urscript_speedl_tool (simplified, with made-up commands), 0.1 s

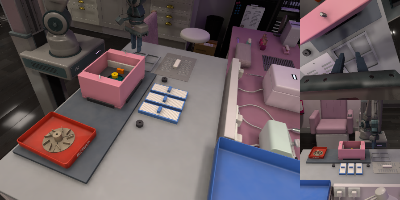R -46 429 875, 0 100 1, -71 -1 71, 28. Base. Camera 1399, 3 65 76, 100 -5 0

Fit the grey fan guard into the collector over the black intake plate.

speedl(in_tool([-0.132, 0.030, 0.163, 0.00, 0.03, -0.99]), a=5)
rq_move(190)
set_base([0.000, 0.000, 0.00])
